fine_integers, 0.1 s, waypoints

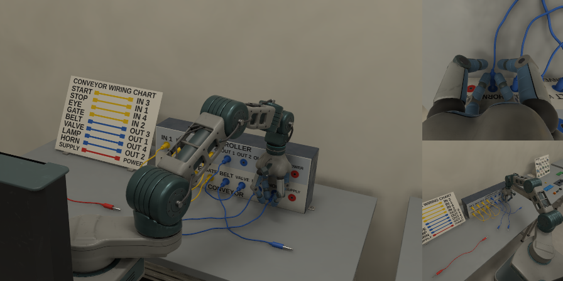R 620 -293 862, 0 1 -100, 73 68 0, 26, tips 0 -27 158, 27 0 157, 0 19 159, -18 0 160. Base. Camera -749 -604 1625, 86 33 -38, 37 -93 5
62025,-29298,86211,-12550,-28762,-99,2613,0,-2655,15777,2673,0,15741,0,1858,15945,-1835,0,15982,0,0,0

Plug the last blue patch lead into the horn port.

61949,-29314,86201,-12626,-28940,-82,2599,0,-2721,15791,2664,0,15746,0,1958,15945,-1935,0,15982,58,1,6
